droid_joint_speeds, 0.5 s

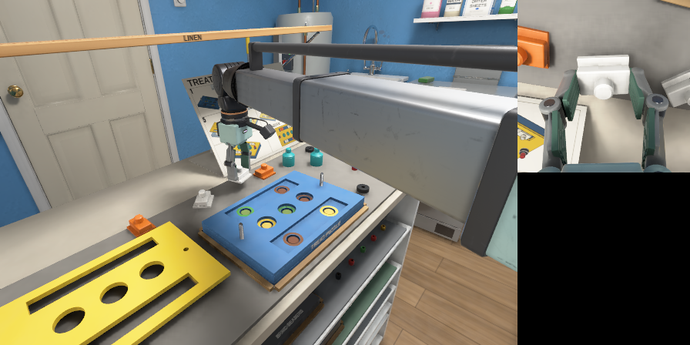R joints 18 89 204 191 0 -89 -33, 861 -270 58, 0 0 -100, -24 97 0, 49. Torso joints 668. Camera 355 143 387, 64 -61 -46, -71 -71 -4

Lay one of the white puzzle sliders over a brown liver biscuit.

[0.13, 0.04, -0.079, -0.078, 0.00, -0.03, 0.24, 0.60, 0.000]
